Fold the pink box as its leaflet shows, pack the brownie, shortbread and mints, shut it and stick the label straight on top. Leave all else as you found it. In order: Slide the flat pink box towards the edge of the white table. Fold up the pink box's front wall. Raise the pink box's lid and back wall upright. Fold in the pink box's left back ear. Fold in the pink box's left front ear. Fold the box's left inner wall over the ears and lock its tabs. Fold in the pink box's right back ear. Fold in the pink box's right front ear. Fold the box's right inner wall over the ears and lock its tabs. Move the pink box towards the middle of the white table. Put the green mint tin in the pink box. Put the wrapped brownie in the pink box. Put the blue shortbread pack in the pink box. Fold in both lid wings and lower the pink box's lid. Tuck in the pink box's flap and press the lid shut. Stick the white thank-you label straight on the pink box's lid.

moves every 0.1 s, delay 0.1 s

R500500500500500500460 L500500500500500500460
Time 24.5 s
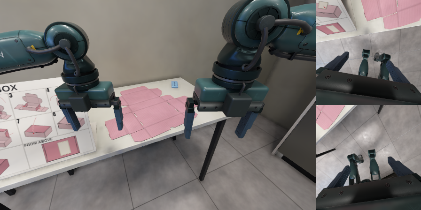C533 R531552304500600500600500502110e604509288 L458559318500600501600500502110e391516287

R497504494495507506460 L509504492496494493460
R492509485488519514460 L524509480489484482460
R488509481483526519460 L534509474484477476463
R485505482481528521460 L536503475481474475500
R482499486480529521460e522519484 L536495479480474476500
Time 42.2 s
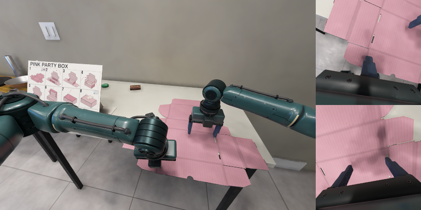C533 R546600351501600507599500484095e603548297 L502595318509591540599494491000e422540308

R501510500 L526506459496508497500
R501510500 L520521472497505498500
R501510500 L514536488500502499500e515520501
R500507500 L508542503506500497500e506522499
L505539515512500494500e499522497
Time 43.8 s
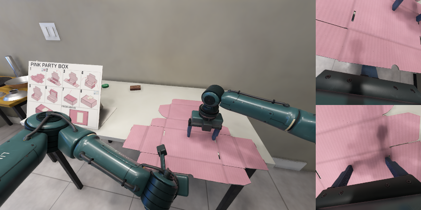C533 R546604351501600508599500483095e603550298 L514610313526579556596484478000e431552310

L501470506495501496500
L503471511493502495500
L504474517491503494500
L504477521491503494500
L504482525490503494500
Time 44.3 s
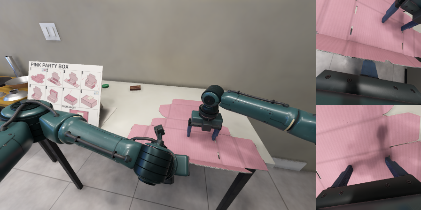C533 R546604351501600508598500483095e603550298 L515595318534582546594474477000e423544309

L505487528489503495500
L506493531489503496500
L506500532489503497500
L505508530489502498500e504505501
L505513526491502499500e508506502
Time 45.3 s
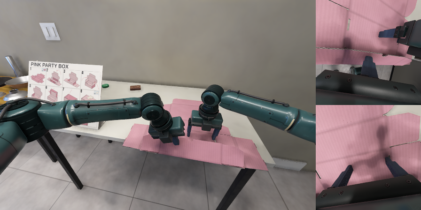C533 R546604352502600508598500482095e603550298 L518594336542589520590462479000e422545309

hold
L498489491499498502500
L495476479498497506500
R500508499499499500500 L494471480500498510500
R500501499499500500500 L496475488502499513500
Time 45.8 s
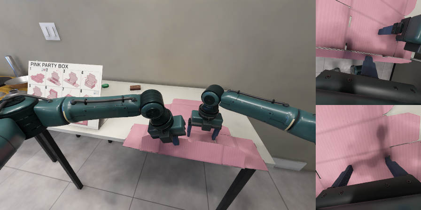C533 R546604351502600508598500482095e603550298 L517589331538590519592465482000e422541309

R500486499 L499491497504499515500
R503470501501500502480 L502507503505500515500
R519470508504498510500 L502516507505500516500
R538481514507496518500 L502519508505500515500e529492502
R548488517509495523500e540502460 L503530508503500509500
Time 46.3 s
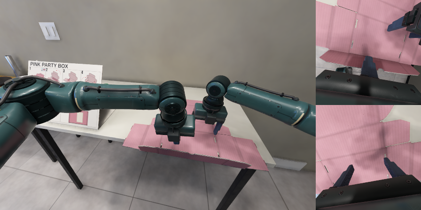C533 R549594352496599509598506483083e606547295 L516586329513596526598491481000e434532310

R548487518510495523500 L502539508
R545486519510495523500 L500534502500500500500
R542488521511495523500 L499521496
R533489526513496524500 L500510496
R523490532515497525500 L499506499
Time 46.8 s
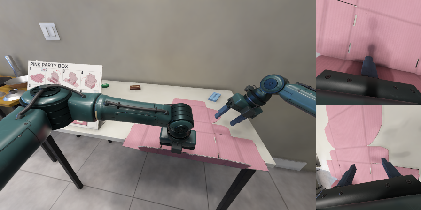C533 R573588362453586523587548496075e621550278 L517601331506596529598500481000e440537311

R517492536516497525500 L500505500
R515492536516497524500 L500505500
R512494530513498520500
R509496522510499515500 L500504500
R508496518508499512500 L500503500
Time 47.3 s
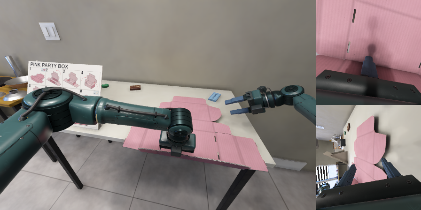C533 R582583379421549537558580518075e614558284 L517604331506596529598500481000e440539311

R508496517508499511500 L500504500
R502508512505499508500 L501504500
R496521506 L501505500
R495520502
R499510501 L500502500
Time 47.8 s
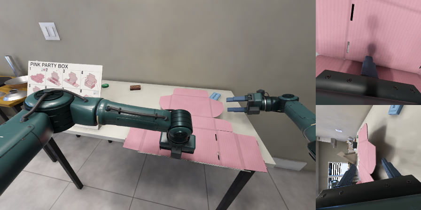C533 R584587386414530540543586528075e600559296 L517605331506596529598500481000e440540311

hold
hold
R500501500
hold
hold
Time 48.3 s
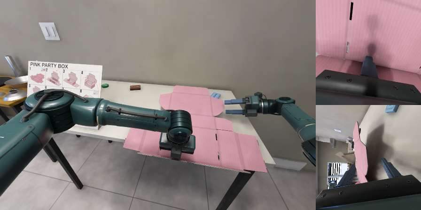C533 R583588386414531540543586527075e600559297 L517605331506596529598500481000e440540311

R492500503
R483501505
R479502506
R481502506 L500500500
R488502504 L500497499
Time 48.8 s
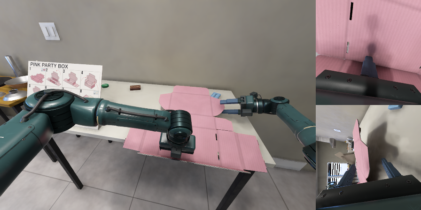C533 R578588388414531540544586527075e601562295 L517605331506596529598500481000e440540311

R496501501 L500492499
L504484508
L509479520499500500500
R500500500 L515486528498500501500
L520495532497500501500
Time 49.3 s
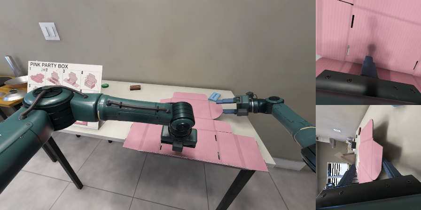C533 R575589389414531540543586527075e600563295 L518599335506596528598500481000e442537311

L523499534
L522501532498500500500
L514507520
L505513507e509504499
L500517501
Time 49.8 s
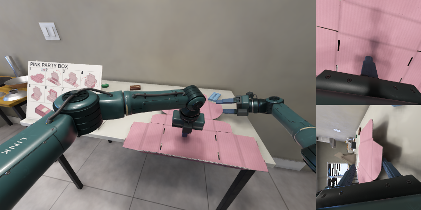C533 R575589389414531540543586527075e600563295 L528599350504597523598500482000e456540310

L500515500
L500512499
hold
hold
hold
hold
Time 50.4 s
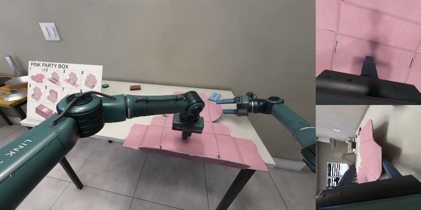C533 R575589389414531540544586527075e600563296 L529603351505597525598500481000e457541310

R500501501 L500509499
hold
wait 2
R500496498507497500471 L500510499
R500491495513493499467 L500511499
R498484489518490499500
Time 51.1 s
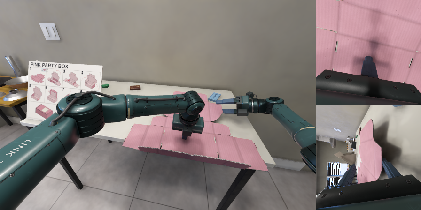C533 R575588389413530540543585531070e600563295 L529603351505597525598500481000e457541310

R494479485522488499474e513502487
R492478480524488499500
R491480478523488500489
R489482477523489501500
R486484476524490501492
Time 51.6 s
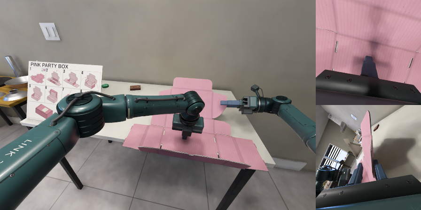C533 R573578380407517532535564568032e607565289 L529603351505597525598500481000e457541310

R484487474525490502500
R483490472525491502496
R482494472524492501500
R481496472524494499493e505518479
R480499472521496498500
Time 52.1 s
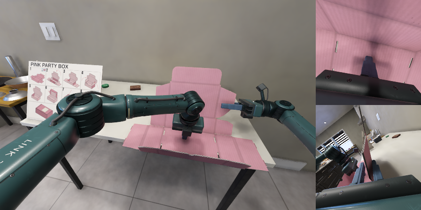C533 R565571366402502521521527594021e612573279 L529603351505597525598500481000e457541310

R480502474516498498500
R484504483509499499500
R489505494503499499500
R498501500
R500501501
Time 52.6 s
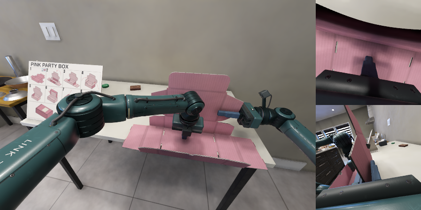C533 R558571355402500519519501598014e615579270 L529603351504597525598500482000e457541310

hold
hold
R501501510500499500485
R501501518500498500500
R500501515
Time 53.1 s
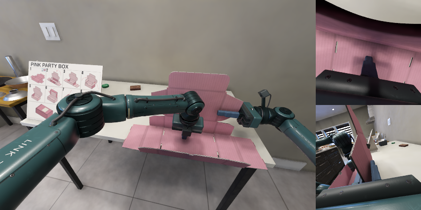C533 R557571356402500518518501598011e614579272 L528603351504597525598500482000e457541310

R499502506
R498505501499500497500
R499508501498500494500
hold
R499508501
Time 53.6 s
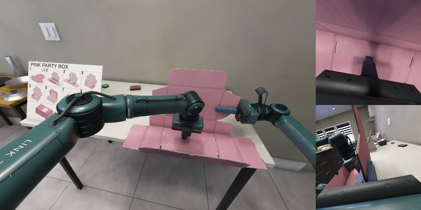C533 R558571360401501517517501599002e611578276 L528603351504597525598500482000e457541310

hold
hold
R498508498 L496493500498499498500
R497508497499499495500 L489477502497498496500
R498508497 L474473507496498489500
R498508498 L461484508493500482500
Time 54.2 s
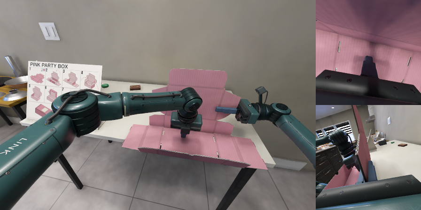C533 R557571359401502517517501599002e612578275 L526599351506597523599498483000e453540311

L453492510492501479500e428512497
L453493509492502479500e432514490
L454492509492501479500
L455492512492501479500
L460492520491502480500
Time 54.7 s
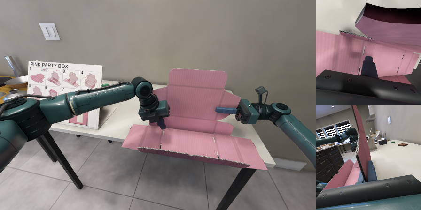C533 R557571359401503517517501599002e612578275 L503592356541591511591461484000e419545308

L465491528492503482500
L470490534492504484500
L475491536493504486500
L492500533495503490500
L513512528
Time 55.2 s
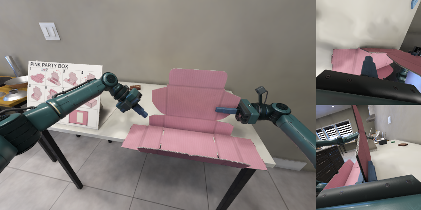C533 R557571359401503517517501599002e612578275 L485587370568573496572432488000e415553305

L528521517
L532527504
L521522492502498501500
L507510482503497500500e464511490
L497501476504496501500e452507486
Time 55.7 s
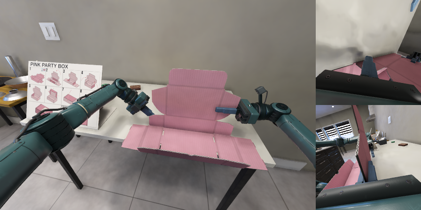C533 R557571359401503517517501599002e612578275 L495596376571570494570429488000e430556309

L499500473507494506500
L503501472511492512500
L509501473514492517500
L516501474515493521500
L522500480516494522500
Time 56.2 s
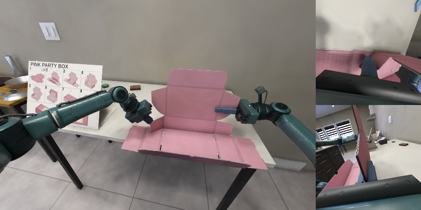C533 R557571359401503516516501599002e612578275 L497596361555582518584447486000e410551304

L526500486516495522500
L528500494512497523500
L529499502508499524500e560477517
L529498511505500521500e563480511
L527499517503500515500
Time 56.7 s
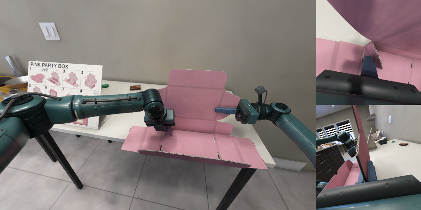C533 R557571359401503516516501599002e612578275 L509596357520590539598485484000e428541310

L518500513501500508500
hold
hold
hold
L498488484494500501500
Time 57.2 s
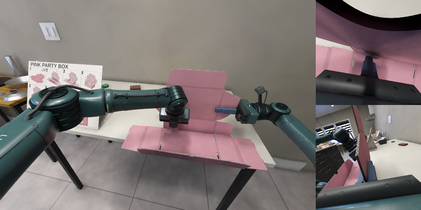C533 R557571359401504517517501599002e612578275 L517596361507591541599500484000e444538311

L493475467487500502500
L483468462485500503500
L472470465485500503500
L466478465486500502500
L465487462488500502500e466493495
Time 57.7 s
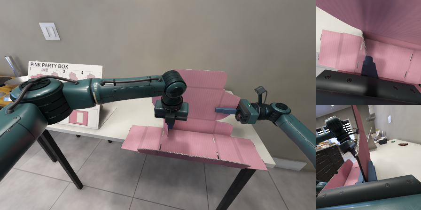C533 R557571359401504516516501599002e612578275 L510584347504597524599500484000e437532311

L464495459489500502500e464495493
L464499457490500502500
L463501456490500502500
L466503459491500502500
L479514475494500501500
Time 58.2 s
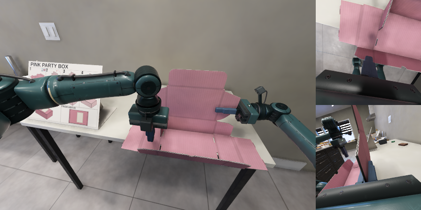C533 R557571359401504516516501599002e612578275 L491581326501600505599500483000e418531307

L492526493
L500535507
L503535516
L505524527e512510505
L507509535e514502505
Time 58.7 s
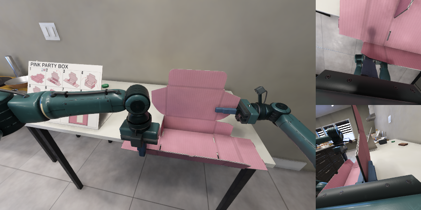C533 R557571359401504516516501599002e612578275 L487594323500600500599500483000e414539306

L511506538e521501507
L515506535
L525503528
L535500517
L545498503
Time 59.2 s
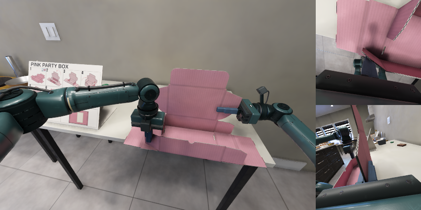C533 R559571360402503519519499598002e613578275 L491594339498600499599502484000e424538310

L551497490
L551501477
L538505472e521500502
L524504481
hold
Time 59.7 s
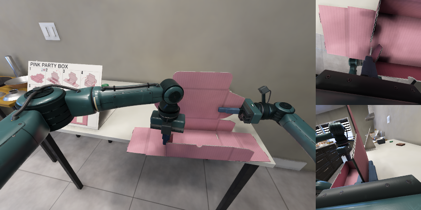C533 R560571360402505518518498598005e613577275 L508594333497600500599503483000e438538311

hold
hold
L501499502500499499500
L499488516500498499500
L496475531500496499500
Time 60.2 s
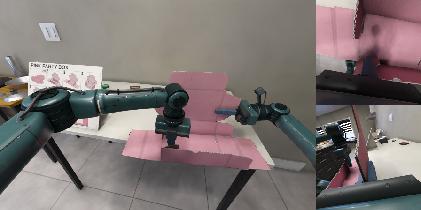C533 R557573359401505515515501599002e612578275 L511595332500600500599500484000e440539311

L490463531499491497500
L481460521498486495540
L467474507498482491540
L456493495498479487540e434506489
L450503489497477485540e425511481
